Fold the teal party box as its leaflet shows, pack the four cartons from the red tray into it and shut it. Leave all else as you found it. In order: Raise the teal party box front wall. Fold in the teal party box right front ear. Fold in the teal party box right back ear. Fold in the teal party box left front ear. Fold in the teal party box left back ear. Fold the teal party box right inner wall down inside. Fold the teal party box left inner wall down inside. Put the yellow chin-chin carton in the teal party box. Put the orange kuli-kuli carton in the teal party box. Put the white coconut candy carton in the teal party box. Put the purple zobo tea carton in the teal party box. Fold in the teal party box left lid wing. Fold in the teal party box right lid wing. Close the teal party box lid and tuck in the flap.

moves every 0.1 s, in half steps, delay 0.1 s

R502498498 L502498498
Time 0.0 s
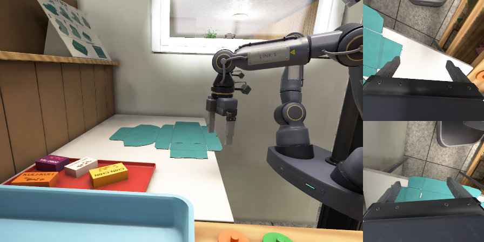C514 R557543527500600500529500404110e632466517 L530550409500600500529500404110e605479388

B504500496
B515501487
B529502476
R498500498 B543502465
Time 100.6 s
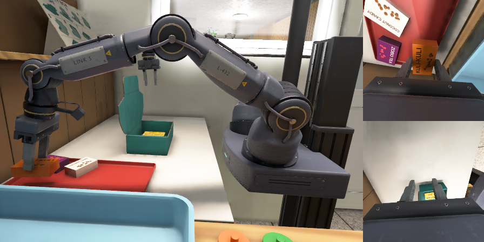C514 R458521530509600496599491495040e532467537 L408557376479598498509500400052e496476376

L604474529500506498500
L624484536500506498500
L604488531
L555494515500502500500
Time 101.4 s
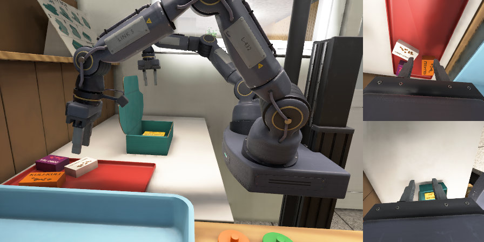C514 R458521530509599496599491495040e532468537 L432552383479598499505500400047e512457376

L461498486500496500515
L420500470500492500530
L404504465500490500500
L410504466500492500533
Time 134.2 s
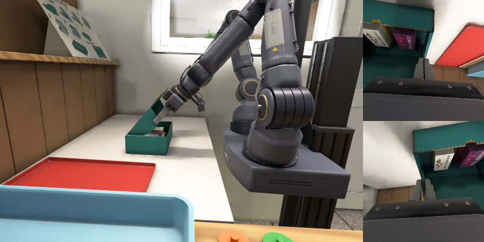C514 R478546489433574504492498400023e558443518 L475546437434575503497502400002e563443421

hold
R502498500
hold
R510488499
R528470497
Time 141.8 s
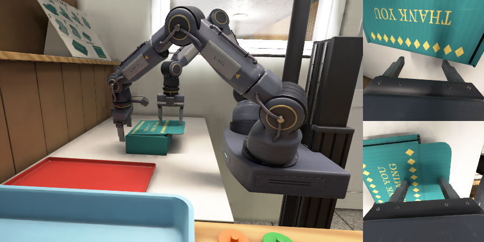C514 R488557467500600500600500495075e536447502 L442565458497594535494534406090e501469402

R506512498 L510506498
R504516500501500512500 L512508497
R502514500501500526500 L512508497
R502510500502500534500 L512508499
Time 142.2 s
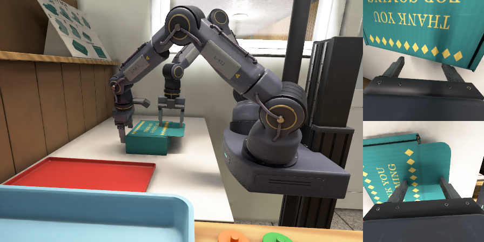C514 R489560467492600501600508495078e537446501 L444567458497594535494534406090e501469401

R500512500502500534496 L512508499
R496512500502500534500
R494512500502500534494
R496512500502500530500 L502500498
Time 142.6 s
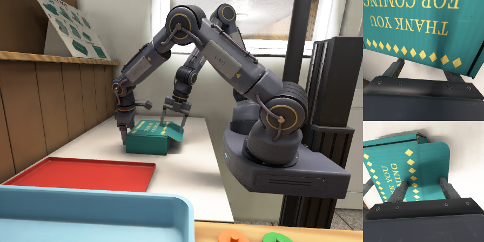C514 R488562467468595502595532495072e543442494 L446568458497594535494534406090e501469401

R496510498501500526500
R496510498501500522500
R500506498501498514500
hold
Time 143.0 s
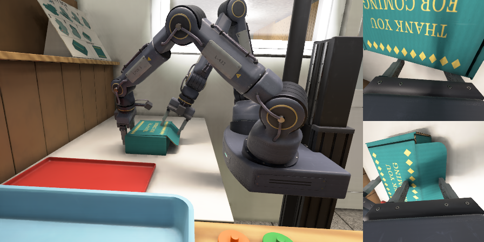C514 R488563467454589502589546496072e549441475 L446568458497594535494534406090e501469401

hold
hold
R498504500502500500519
R502500500502500494500
R510498499499500486500 L502500502
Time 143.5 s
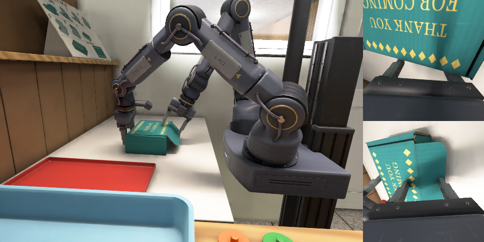C514 R488563467454589502589546496072e548441478 L446568458497594535494534406090e501469401

R514496499499500482530 L504502504
R522494499499500482500 L506500502
R524494497499500482500 L506500500
R516496497
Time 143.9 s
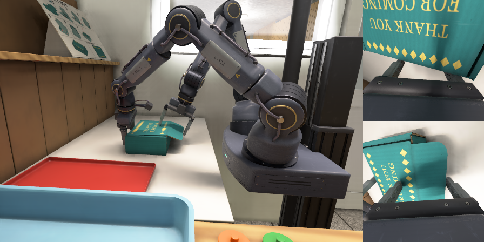C514 R491562467466594502594534495105e546441493 L446569458497594535494534406090e501469402

R504500500
R492498500
R486496501
R484494501
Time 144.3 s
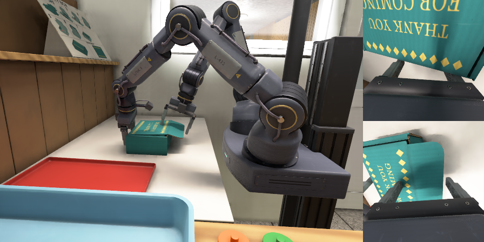C514 R491561467469595502595531496105e545442494 L446569458497594535494534406090e501469402

R488492501500500502500 L502498500
R490488499
R490486499500500504500
R486482499
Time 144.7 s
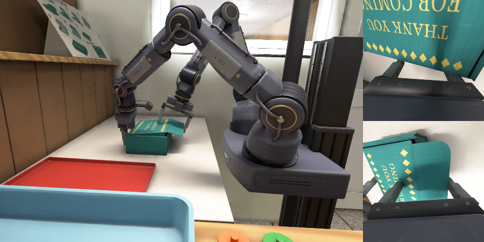C514 R488560467468595502595532496105e545442495 L446569458497594535494534406090e501469402

R484478499500500504500
R476476501
R468476500
R460476500
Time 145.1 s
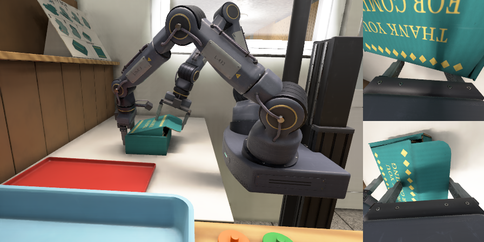C514 R485556468467594502594533496106e546442498 L446569458496594535494534406090e501469402

R454480500498500504482
R456492500
R464502502
R478502501500502502500
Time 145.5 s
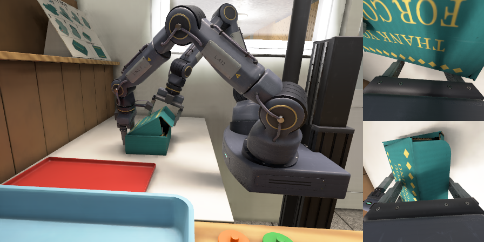C514 R476553468466594501594534496103e542443498 L446569458497594535494534406090e501469402

hold
hold
hold
hold
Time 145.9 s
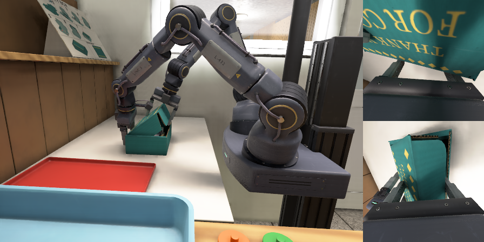C514 R474552468464593502593536496089e542443498 L446569458497594535494534406090e501469402

R502512500499502488500
R500516500499500480500
R502520500499500476500
R508524502499502474500
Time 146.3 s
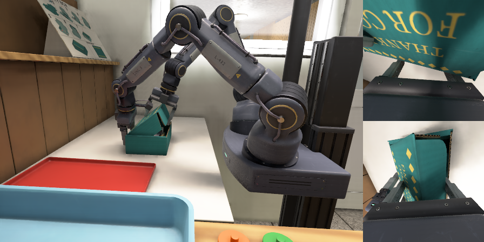C514 R473553468470595501595530496091e540444499 L446569458497594535494534406090e501469402

R512526501498502470500
R516524501498502470500
R520520499498500470500
R518514499499500474509
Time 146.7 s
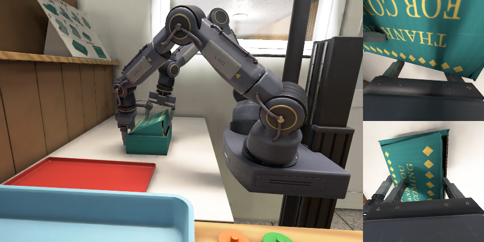C514 R475556468485599501599515496089e534448500 L446569458497594535494534406090e502469402

R518510499499500480500
R520508499499500486519
R520508499499502490500
R516506499499502490500
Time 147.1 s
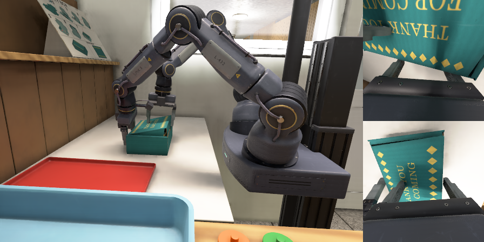C514 R478557468494600500600506495107e532449501 L446569458497594535494534406090e502469402

R508508500500500492500
R506512500500500492500
R506512500500500494500
R504512500500500494500
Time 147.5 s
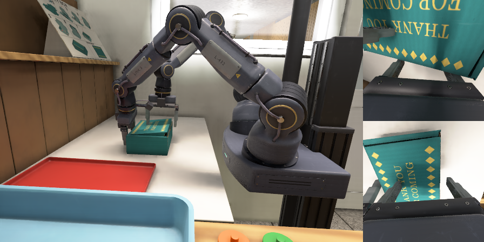C514 R478559468498600500600502495108e531450501 L446569458497594535494534406090e502469402

R504510500
R504506500500500496500
hold
hold
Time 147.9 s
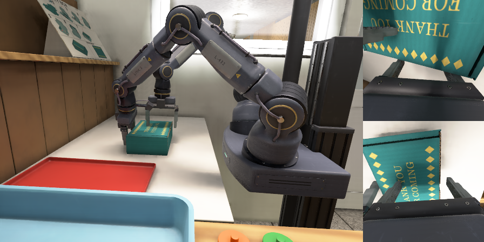C514 R479559468499600500600501495108e530451501 L446569458497594535494534406090e502469402

R504476500 L492468490
R504448504 L481438479
R509432518 L482426469
R518436539 L488430463498500500504
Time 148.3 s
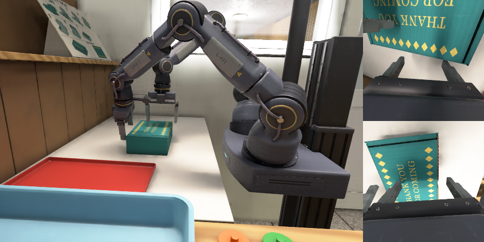C514 R479551469500600500600500495108e535448503 L443559455497594535494534406090e504465398

R527442567 L501436448
R534448588 L513444433500500500508
R537450594 L520448423
R537450596 L524448417500500500512
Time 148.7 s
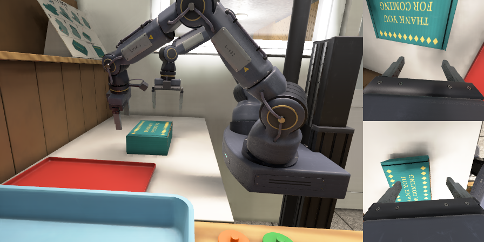C514 R486539486500600500600500495108e550443512 L445546441497594534494534406098e510458389

R537450598 L526448415
R539450598 L528448414500500500504
R537452594 L526450419
R534456588 L526450419500500500504
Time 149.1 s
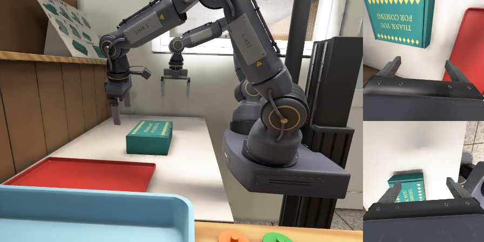C514 R493529507500600499600500495108e566441516 L450535423496594534494534406106e520450378

R523472557 L526450417
L524454423
R500498500 L515470449
R500498498 L507488480
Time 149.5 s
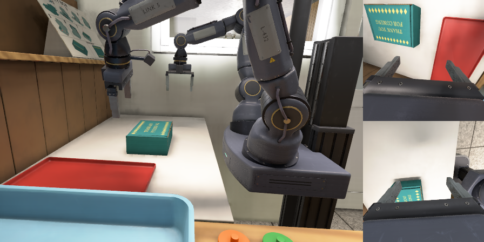C514 R496525514500600500600500495108e570441517 L454526408496594534494534406110e529447370

hold
hold
hold
hold
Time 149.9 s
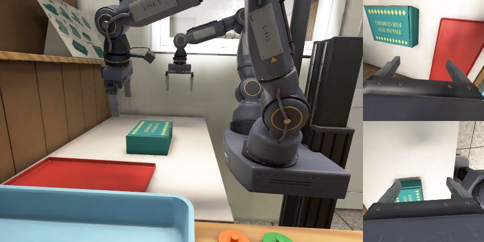C514 R496525514500600500600500495108e570441517 L454526408496594534494534406110e529447370

hold
hold
hold
hold
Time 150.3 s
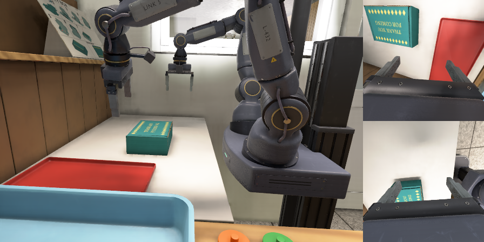C514 R496525514500600500600500495108e570441517 L454526408496594534494534406110e529447370

hold
hold
hold
hold
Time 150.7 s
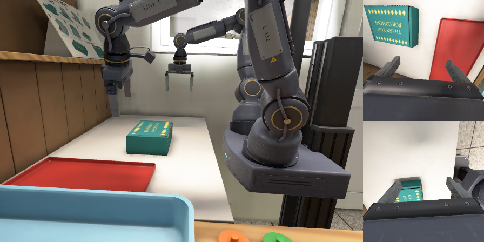C514 R496525514500600500600500495108e570441517 L454526408496594534494534406110e529447370

done
